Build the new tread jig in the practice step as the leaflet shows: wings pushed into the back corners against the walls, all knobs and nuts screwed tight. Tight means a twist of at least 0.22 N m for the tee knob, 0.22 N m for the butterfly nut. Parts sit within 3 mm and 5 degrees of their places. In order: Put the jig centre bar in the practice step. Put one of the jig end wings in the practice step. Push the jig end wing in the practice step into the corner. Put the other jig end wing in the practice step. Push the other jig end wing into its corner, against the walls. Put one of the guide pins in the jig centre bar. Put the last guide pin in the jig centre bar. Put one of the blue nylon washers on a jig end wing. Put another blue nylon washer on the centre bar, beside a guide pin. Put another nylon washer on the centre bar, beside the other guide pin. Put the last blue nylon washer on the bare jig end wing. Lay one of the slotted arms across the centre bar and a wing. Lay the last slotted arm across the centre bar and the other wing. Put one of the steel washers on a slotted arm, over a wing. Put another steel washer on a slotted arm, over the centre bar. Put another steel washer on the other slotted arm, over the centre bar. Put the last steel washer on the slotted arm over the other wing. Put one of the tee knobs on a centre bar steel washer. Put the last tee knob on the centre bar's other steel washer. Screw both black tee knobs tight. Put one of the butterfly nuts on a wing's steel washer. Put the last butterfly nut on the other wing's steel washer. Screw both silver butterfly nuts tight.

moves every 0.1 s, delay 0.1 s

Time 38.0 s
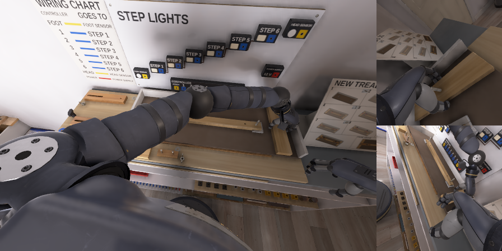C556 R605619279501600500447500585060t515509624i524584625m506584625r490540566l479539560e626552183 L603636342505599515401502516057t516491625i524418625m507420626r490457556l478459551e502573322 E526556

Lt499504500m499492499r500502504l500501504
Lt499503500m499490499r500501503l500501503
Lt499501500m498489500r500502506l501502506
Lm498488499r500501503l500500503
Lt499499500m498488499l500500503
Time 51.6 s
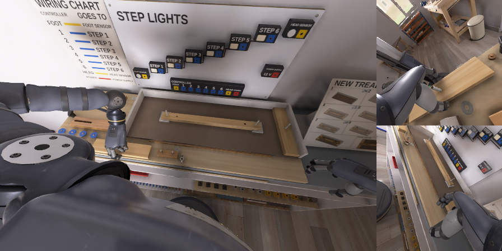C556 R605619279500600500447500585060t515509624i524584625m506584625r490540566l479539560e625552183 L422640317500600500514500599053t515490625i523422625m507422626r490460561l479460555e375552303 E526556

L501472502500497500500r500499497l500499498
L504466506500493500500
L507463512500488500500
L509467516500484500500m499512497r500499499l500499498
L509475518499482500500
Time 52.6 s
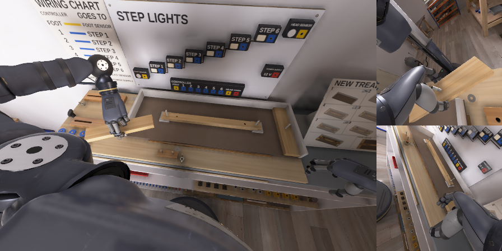C556 R605619279500600500447500585060t515509624i524584625m506584625r490540566l479539560e625552183 L429615330500600500470500596053t515489624i523422625m506422626r490457556l478458551e373548300 E526556

L509496518500482500500
L509497518500482500500
L509498518500482500500
L509499517501482500500
L509499517501482500500
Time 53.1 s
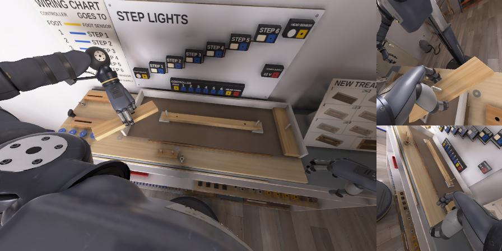C556 R605619279500600500447500585060t515509624i524584625m506584625r490540566l479539560e625552183 L433613339500600499440500580053t515489624i523422625m506422626r490457556l478458550e374550302 E526556

L509500517500482499500
L509501518500482499500
L509503518501482500500
L509505517501482500500
L509507517500482500500
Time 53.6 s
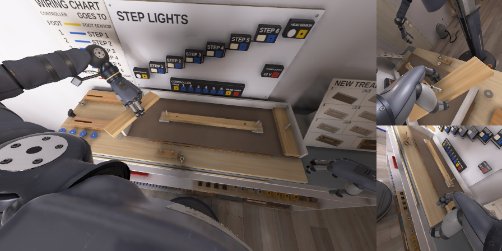C556 R605619279500600500447500585060t515509624i524584625m506584625r490540566l479539560e625552183 L438614349500600500417500555053t515489624i523422625m506422626r490457556l478458550e375551304 E526556

L509509517500482500500
L509515517501482500500
L509522517501482500500
L507527514500485500500
L505528509500490500500
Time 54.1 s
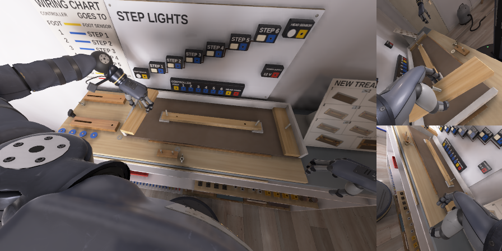C556 R605619279500600500447500585060t515509624i524584625m506584625r490540566l479539560e625552183 L443621358500600500403500524053t515489624i523422625m506422626r490457556l478458550e377553306 E526556

L503525505501495500500
L501520502501498500500
L500512500
L500504500
hold
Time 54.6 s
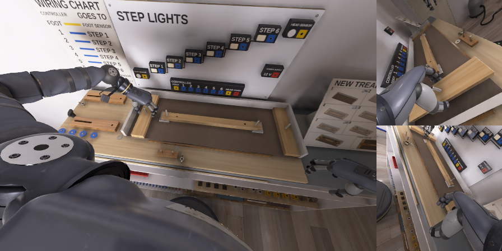C556 R605619279500600500447500585060t515509624i524584625m506584625r490540566l479539560e625552183 L445633361500600500401500515053t515489624i523422625m506422626r490457556l478458550e379556309 E526556

hold
L500503500
L500506501501499499500
L500506503
L500504505
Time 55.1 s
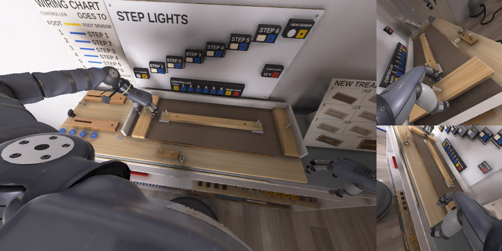C556 R605619279500600500447500585060t515509624i524584625m506584625r490540566l479539560e625552183 L445635362500600500401500514053t515489624i523422625m506422626r490457556l478458550e379556310 E526556

L501502505
L501500505t500484498i500508499m500509498
L501499503t500494500i500503500m500503500
Lt500501500i500499500m500499500
Lt500502500i500498500m500498500
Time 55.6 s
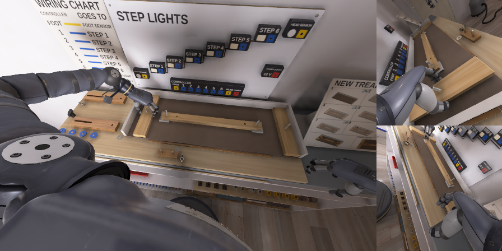C556 R605619279500600500447500585060t515509624i524584625m506584625r490540566l479539560e625552183 L445636364501600501401501514053t515490624i524422625m506422626r490457556l478458550e380558311 E526556

Lt500503500i500496500m500497500
Lt500504500i500496500m500496500
L500500500t500504500i500494500m500493500r500502504l500501504
Lt500501500m500494499l500501503
Lt500499500r500502507l501502506
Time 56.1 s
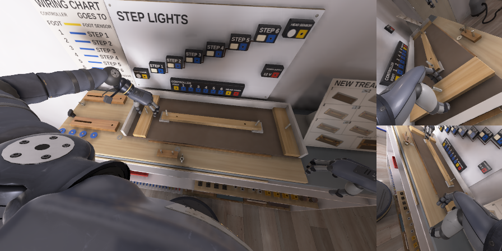C556 R605619279500600500447500585060t515509624i524584625m506584625r490540566l479539560e625552183 L445636364501600501401501514063t515495625i524416626m506416626r490457556l478459551e380558311 E526556

Lt500498500r500500504l500501502
Lr500500503l500500502
Lr500500502l500500502
Lm500501500
L500500500500500501500r500500502
L500499499500500506500r500500502l500500502
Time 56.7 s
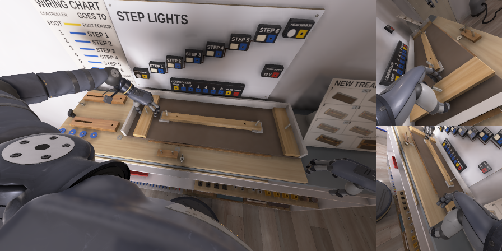C556 R605619279500600500447500585060t515509624i524584625m506584625r490540566l479539560e625552183 L445636364501600501401501514066t515494624i524414626m506413625r490459564l478460557e380558311 E526556

L500497499501500512500
L501495499501500514500r500501501
L503494500502500514500t500497500i500501500m500502500l501501501
L504495499502500514500t500495500i500502500m500503500l501501500
L505496499502500513500t500497500i500503500m500503500
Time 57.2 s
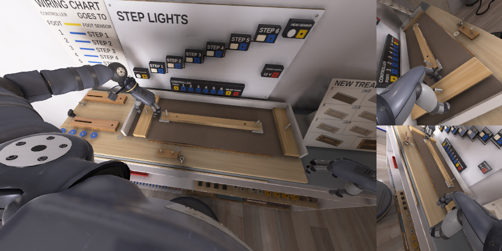C556 R605619279500600500447500585060t515509624i524584625m506584625r490540566l479539560e625552183 L445635364482598502403481514065t515493624i524414626m506414625r490460566l478461559e381558313 E526556

L501498500501500508500t500498500i500501500
L496500501t501492500i500504500m500504500r500499498l500499499
L493500502t500496500i500505500m500504500r499500500l500500501
L492501502t500496500m501500500r500500501l500500501
L492501502t500497500i500505500m500498500r500500501
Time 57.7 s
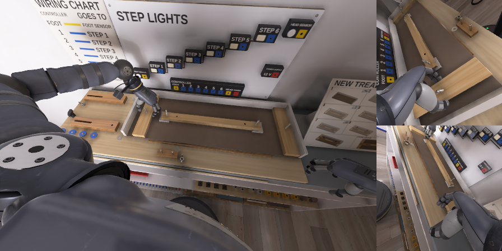C556 R605619279500600500447500585060t515509624i524584625m506584625r490540566l479539560e625552183 L444634364470595504406469513052t515486625i524418626m506418625r490460565l479461559e383559315 E526556

L493501502i500501500m500502500
L493501502t500492499i500504499m500506499r500499498l500500498
L494501501t500490498i499504499m500508499r500500497l501500497
L495501501t501486497i499507499m500508498
L495500501t501487498i499506500m500506499r500500497l501499497
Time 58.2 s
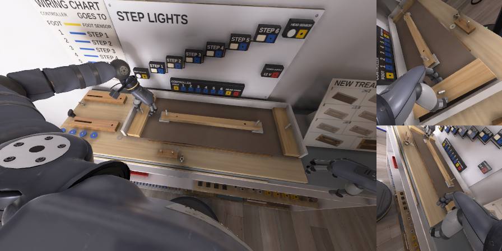C556 R605619279500600500447500585060t515509624i524584625m506584625r490540566l479539560e625552183 L440634365470595504406469513040t515478624i524423625m506423625r490459564l479461558e382558314 E526556

L497500501t501486497i500510499m500509498r500500497
Li500510499m500510499l500500498
Lt501487496i500511498m499510498r500500497l500500498
Lt501487497m499509499l500500498
Lt501493498i499506499m500505499r500500497l500499498
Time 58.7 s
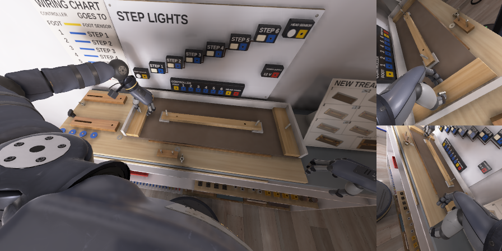C556 R605619279500600500447500585060t515509624i524584625m506584625r490540566l479539560e625552183 L439634365470595504406470513029t515472623i524428625m507428624r490460560l479461555e382558313 E526556

L499500501t501496500i499504500m500503500r500499497l500499498
L498500502t502498500i499502500m500501500
Lt502500500i500501500r499498499l500499499
Lt502501500m500501500r499499501l500500501
Lt501501500r499500503l500500502
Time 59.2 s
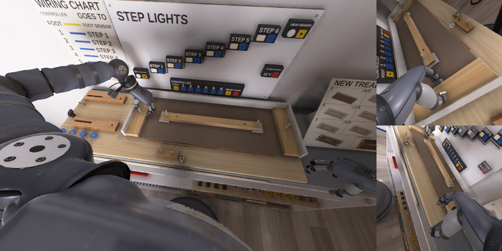C556 R605619279500600500447500585060t515509624i524584625m506584625r490540566l479539560e625552183 L439634366470595504406470513031t515473624i523428625m507428625r490459557l479459552e382558314 E526556

Lt501502501i500501500m500501500r500501504l501501503
Ll501501503
L500498500t499502500r500500503l501501503
L501497500t499503500r500500502l500500502
L501497500t499502500r500500502l500500502
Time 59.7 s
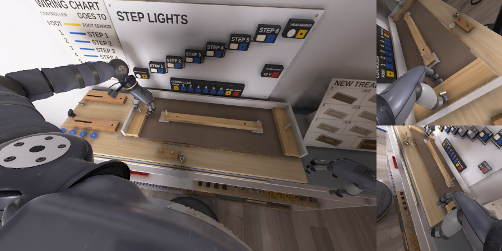C556 R605619279500600500447500585060t515509624i524584625m506584625r490540566l479539560e625552183 L439634366470595504406470513034t516476624i524427626m507427625r490459561l479460556e382558314 E526556

Lr500500502l500500502
Lr500500502
Lr500500502l500500502
hold
Rt500498501i499503501m499495499 Lr500501501
Rt500491501i496510501m499479490 Lr500501501l501501500
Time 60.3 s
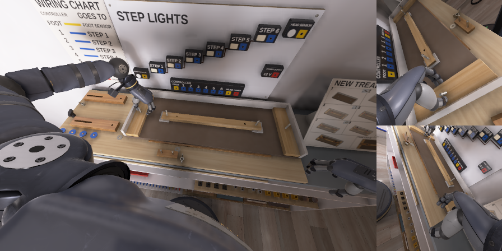C556 R605619279500600500447500585060t515509624i524584625m506584625r490540566l479539560e625552183 L439633366470595504406469513035t515478624i524428626m507428625r490459565l478460559e382558314 E526556

Rt500484500i494516500m499466472
Rt501482498i494517498m500467457
Ri495511498m502480465
Rt500493498
Rm500498493
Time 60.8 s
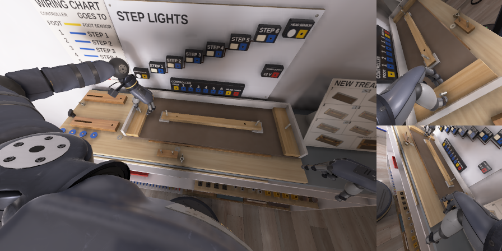C556 R605619279500600500447500585070t515490623i516605624m506545581r490540566l479539560e625552183 L439633366470595504406469513035t515478624i524428626m507428625r490460566l479461559e382558314 E526556

Rm500499494
Rm500500495
Rm500500497
hold
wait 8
R490500502t500510502i499496501 L498490499500499500500
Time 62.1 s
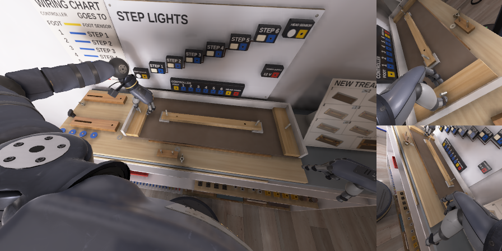C556 R605619279500600500447500585071t515488623i516604624m506544574r490540566l479539560e625552183 L439633366470595504406469513035t515478624i524428626m507428625r490460566l479461559e382558314 E526556

R478500505t500518502i499488501 L495480497500497500500
R466499509i499488501 L488472492500493498500
R458500511t500512500i500491499 L481470487500488496500
R451500512t500511499i500492499 L476474483500485495500
R448499513t500513500i500490500 L473481481500483494500
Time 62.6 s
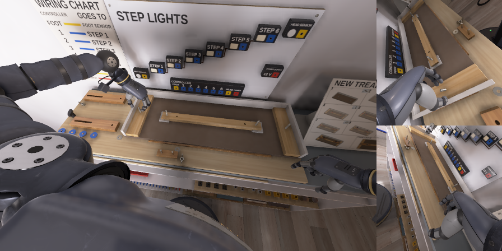C556 R591620282500600500447501585047t515505625i515591626m506544574r490540566l479539560e625565186 L435623363472596501404472503035t515478624i524428625m507428625r490460566l479461559e377552306 E526556

R447499515t500514500i500487500 L472487481500482494500
R447500515t500511500i500488500 L472490482501483494500e486480459
R447500514t500509500i500488500 L473492481501483494500e489483459
R447499514t500508500i500488500 L473493481501482494500
R447499514t500508500i500489500 L472495480502482495500
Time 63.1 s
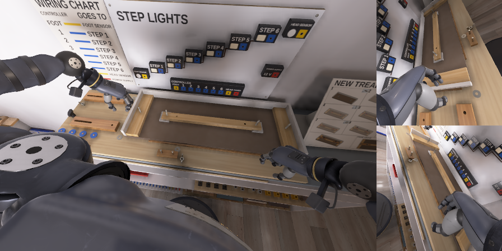C556 R563619289500600500447501585022t515522624i515574625m506543574r490540566l479539560e619592206 L420615352483599495406483472035t515478624i524428625m507428625r490460566l479461559e368541285 E526556

R446500514t501503499i501494499r500500499 L472497480502483495500
R446500514t500501500i500497500r500501500 L472497481502483495500
R447500514t500503499i500496499 L472498481503483495500
R447501514t501510497i501489497m500500498r500500498l500501498 L474499481503484496500
R447501513t500501500i500498500m500501500r500499500l500501500 L476499482503485496500
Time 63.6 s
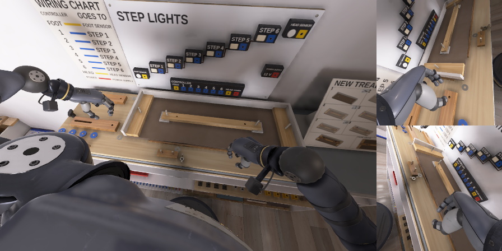C556 R534619297500600499447501585010t515529624i515564625m506543574r490541566l479539560e603609235 L406613342495600496419493442035t515478624i524428625m507428625r490460566l479461559e367533262 E526556

R448501513t501506499i501494499m500500499r500500499l500500499 L481499486503488497500
R448502514t499496502i499506502m500500501r500500501l500500501 L486500490502491498500
R447503514 L493500495501495499500
R447504514m500500501r500500501
R449506514
